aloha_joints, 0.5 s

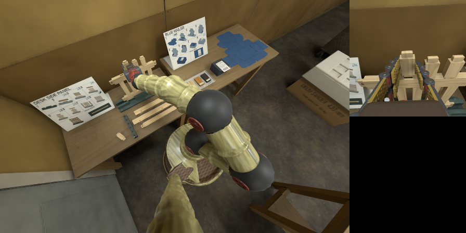R joints -6 -47 96 75 -130 15 136, 680 14 379, 91 -11 -40, -11 -99 0, 33. Torso joints 188. Base. Camera 19 155 956, 30 -25 -92, -63 -77 0
[-0.105, -0.829, 1.680, 1.309, -2.263, 0.263, 2.369, 0.25, 0.188, 0.000, 0.000, 0.000]

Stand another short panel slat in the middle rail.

[-0.104, -0.805, 1.682, 1.316, -2.352, 0.284, 2.461, 0.18, 0.188, 0.000, 0.000, 0.000]
